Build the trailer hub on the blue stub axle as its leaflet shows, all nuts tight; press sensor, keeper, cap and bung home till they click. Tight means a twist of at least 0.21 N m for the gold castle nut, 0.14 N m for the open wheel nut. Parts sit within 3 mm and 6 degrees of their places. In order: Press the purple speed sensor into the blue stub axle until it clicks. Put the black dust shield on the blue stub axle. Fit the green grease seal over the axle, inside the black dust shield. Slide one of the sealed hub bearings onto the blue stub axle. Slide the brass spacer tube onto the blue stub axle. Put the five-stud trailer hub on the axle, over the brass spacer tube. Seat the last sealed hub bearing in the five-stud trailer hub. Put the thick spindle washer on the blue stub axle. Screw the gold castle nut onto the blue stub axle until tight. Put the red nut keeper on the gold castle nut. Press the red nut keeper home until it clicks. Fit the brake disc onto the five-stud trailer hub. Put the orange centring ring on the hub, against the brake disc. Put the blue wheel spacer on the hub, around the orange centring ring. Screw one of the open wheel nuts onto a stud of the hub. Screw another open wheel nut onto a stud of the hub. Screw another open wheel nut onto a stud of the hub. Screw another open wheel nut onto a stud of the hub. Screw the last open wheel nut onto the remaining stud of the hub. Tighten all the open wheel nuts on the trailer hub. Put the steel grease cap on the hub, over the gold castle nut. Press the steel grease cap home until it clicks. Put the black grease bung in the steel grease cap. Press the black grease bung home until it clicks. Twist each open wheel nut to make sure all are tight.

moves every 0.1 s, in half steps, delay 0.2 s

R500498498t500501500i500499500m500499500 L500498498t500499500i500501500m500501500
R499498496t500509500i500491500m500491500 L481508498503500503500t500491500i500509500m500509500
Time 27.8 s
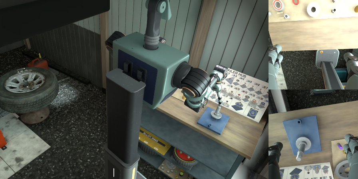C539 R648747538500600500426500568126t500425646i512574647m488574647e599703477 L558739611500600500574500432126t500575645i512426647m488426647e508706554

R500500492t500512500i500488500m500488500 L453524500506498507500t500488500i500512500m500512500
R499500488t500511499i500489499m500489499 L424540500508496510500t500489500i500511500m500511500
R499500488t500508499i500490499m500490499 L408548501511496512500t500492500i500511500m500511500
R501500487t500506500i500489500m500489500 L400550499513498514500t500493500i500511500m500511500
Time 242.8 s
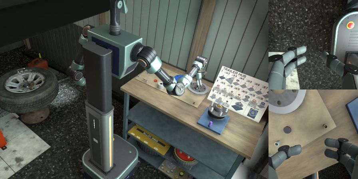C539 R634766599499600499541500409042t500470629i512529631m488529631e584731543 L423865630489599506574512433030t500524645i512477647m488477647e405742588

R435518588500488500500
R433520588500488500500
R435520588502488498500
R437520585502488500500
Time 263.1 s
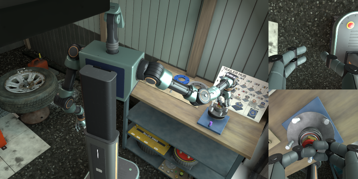C539 R673764543502600500540500408000t500495622i512507623m488507623e611709495 L412865556489599504589512455030t500524645i512477647m488477647e406742512

R492508512m500506507
R494492510
R495482505t500495504
R497482503
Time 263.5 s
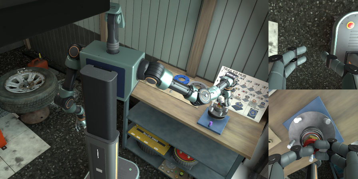C539 R673763544501600500540500408002t500491625i512511626m488510626e611709495 L412865557488599503589512455030t500524645i512477647m488477647e406742511

Rt500498501i500501501m500501501
Rm500501501
hold
Rt500499500
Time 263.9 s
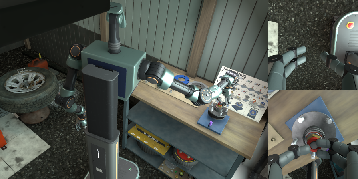C539 R673761545500600500540500408010t500486629i512513630m488513630e612708494 L412865557488599503589512455030t500524645i512477647m488477647e406742511

hold
hold
R498500498
hold
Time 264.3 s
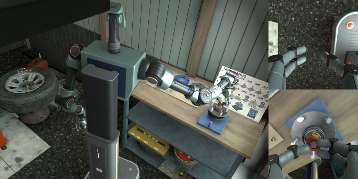C539 R673761545500600500540500408011t500485629i512514630m488514631e612708494 L412865557488599503588512455030t500524645i512477647m488477647e406742511

hold
hold
Rt500492500i500509500m500509500
Rt500485501i500515500m500515500
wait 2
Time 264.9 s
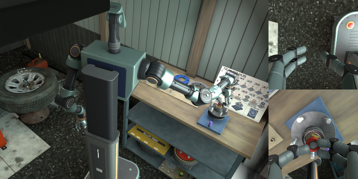C539 R673761545500600500540500408015t500483629i512515631m488515631e612708494 L412865557488599503588512455030t500524645i512477647m488477647e406742511

Rt500497500
hold
hold
hold
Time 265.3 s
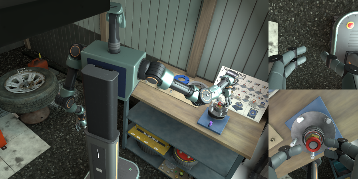C539 R673761545500600500540500408041t500470630i512528631m488528631e612708494 L412865557488599503588512455030t500524645i512477647m488477647e406742511

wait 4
R496496499
hold
hold
hold
R498506500
R498516500
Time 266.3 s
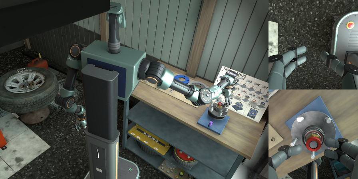C539 R673761545500600500540500408041t500470630i512528631m488528631e612708494 L412865557488599503588512455030t500524645i512477647m488477647e406742511

hold
R496504499
hold
hold
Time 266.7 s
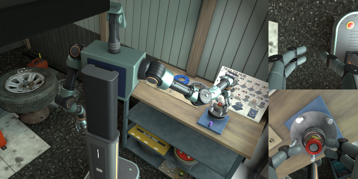C539 R673764545500600500540500408041t500470630i512528631m488528631e611709495 L412865557488599503588512455030t500524645i512477647m488477647e406742511

R498496498t500507499i500496500m500496500
Rt500508500i500495500m500495500
Rt500506500i500495500m500495500
Ri500495500m500495500
Ri500495500m500495500
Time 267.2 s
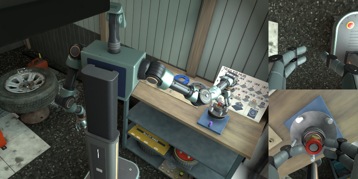C539 R673764545500600500540500408034t500475630i512526630m488526631e611709494 L412865557488599503588512455030t500524645i512477647m488477647e406742511

Rt500496500i500495500m500495500
Ri500495500m500495500
Rt500499500i500499500m500499500
Rt500505498i500498499m500498499
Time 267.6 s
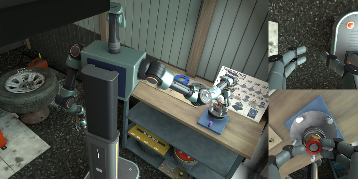C539 R673764545500600500540500408027t500476630i512521631m488520631e611709494 L412865557488599503588512455030t500524645i512477647m488477647e406742511

Rt500509496i500496497m500496497
Rt500510496i500494497m500494497
Rt500507497
Rt500508497i500492497m500492497
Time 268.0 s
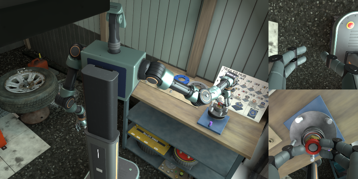C539 R673764545500600500540500408024t500478628i512519630m488519630e611709494 L412865557488599503588512455030t500524645i512477647m488477647e406742511

Ri500491497
Rm500491496
Rt500508497i500491496
hold
hold
R498494500
R498490500
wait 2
Rt500506497i500493497m500493497
Rt500502499i500498499m500498499
Rt500499500i500501500m500501500
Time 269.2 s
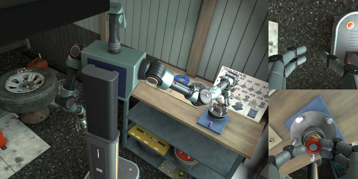C539 R673764545499600500540500408024t500478629i512519631m488519631e611709494 L412865557488599503588512455030t500524645i512477647m488477647e406742511

Rt500497500i500502500m500502500
Rt500496500i500504500m500504500
Rt500495500i500505500m500505500
Rt500494500i500508499m500508499
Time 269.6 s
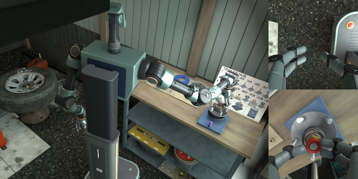C539 R673763545500600500540500408027t500477629i512520631m488520631e611708494 L412865557488599503588512455030t500524645i512477647m488477647e406742511

hold
hold
hold
hold
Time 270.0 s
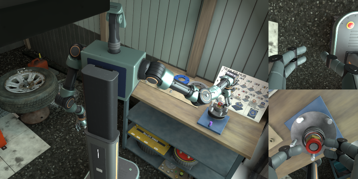C539 R673763545500600500540500408040t500471629i512528630m488528631e611708495 L412865557488599503588512455030t500524645i512477647m488477647e406742511

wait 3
R496496499
R496486499
R498476498
R500480498
R498490498
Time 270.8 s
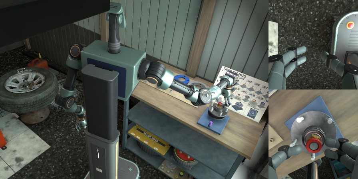C539 R673762545500600500540500408042t500470629i512529630m488529630e611708494 L412865557488599503588512455030t500524645i512477647m488477647e406742511

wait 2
Rt500500501i500500501m500500501
Rt500495506i500505506m500505506
Rt500482515i500519514m500519514
Rt500466516i500534516m500534516
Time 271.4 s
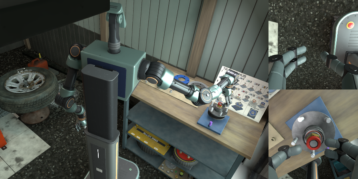C539 R673760545500600500540500408042t500470629i512529630m488529631e612707494 L412865557488599503588512455030t500524645i512477647m488477647e406742511

Rt500466510i500537509m500537509
Rt500476502
Rt500486498i500512499m500512499
hold
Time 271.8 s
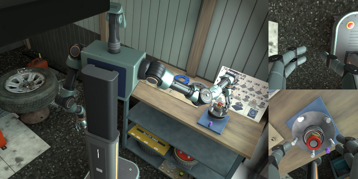C539 R673760545500600500540500408107t500438647i512562648m488562648e612707494 L412865557488599503588512455030t500524645i512477647m488477647e406742511

Rt500497499
R496494499t500504500i500495500m500495500
R486476501500496500500t500513500i500488500m500488500
R474458504500488500500t500512500i500488500m500488500
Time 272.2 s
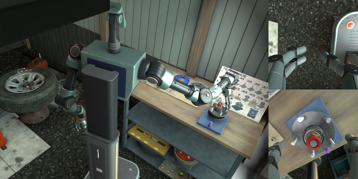C539 R673760545500600500540500408126t500425645i512574646m488574647e612707494 L412865557488599503588512455030t500524645i512477647m488477647e406742511

R477466505500464500500t500510500i500489500m500489500
R484484501500442500500t500507500i500489500m500489500
R490496500500432500500t500505500i500489500m500489500
R490496502500430500500t500505500i500489500m500489500
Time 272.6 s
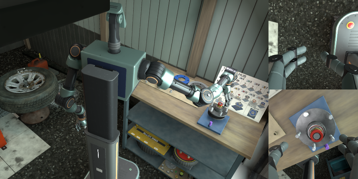C539 R669754546500600500551500414105t500438646i512561647m488561647e613706491 L412865557488599503588512455030t500524645i512477647m488477647e406742511

R488496503500430500500t500506500i500496500m500496500
R488496501500428500500t500507500i500495500m500496500
R486498501500430500500t500506500i500500499m500501500
R482498502500430500500t500501500i500496500m500496500
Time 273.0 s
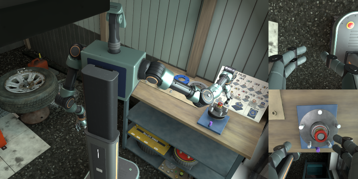C539 R668754546500600499586500449087t500445646i512549647m488549647e612706490 L412865557488599503588512455030t500524645i512477647m488477647e406742511

R480496502500428500500t500500499i500499500m500498500
R480496502500428500500t500501500m500501500
R480496502500430502500t500507500i500495500m500496500
R480498502500428502500t500503500i500499500m500499500
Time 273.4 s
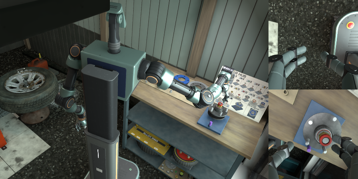C539 R665754547500600499600500499080t500449646i512546647m488547647e612706488 L412865557488599503588512455030t500524645i512477647m488477647e406742511

R480498502500428500500t500505500i500496500m500496500
R480496504502430500500t500499500i500502500m500501500
R480496504500428500500t500499500
R480498502500428500500
